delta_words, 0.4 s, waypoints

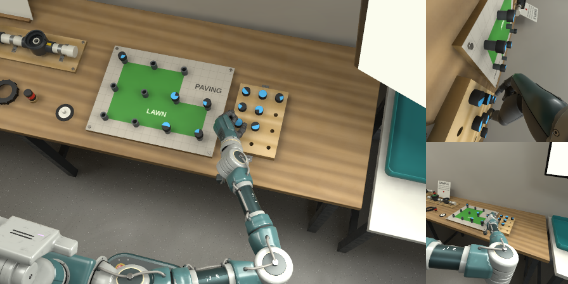R -12 1423 577, 52 58 63, -77 -1 64, 21, tips 15 22 124, 15 73 126, 6 43 74, -10 40 66, -21 39 59. Base. Camera 1489, -6 94 33, 100 6 0

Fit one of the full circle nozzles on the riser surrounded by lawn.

R down 18 tipaway 0 close 1t500500500i500497499m500500500r500500500l500500500 B500500500
